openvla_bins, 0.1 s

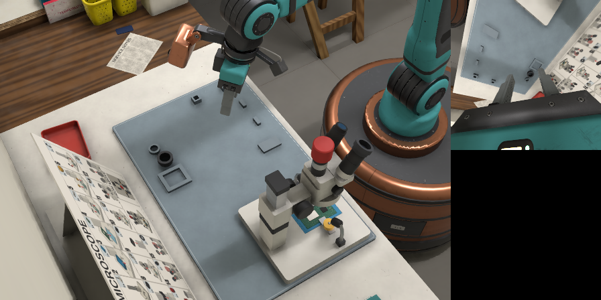R 8 -104 1249, -15 67 73, -25 69 -68, 50. Camera 1183, -2 -59 -80

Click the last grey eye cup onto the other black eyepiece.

116 131 133 129 139 135 115
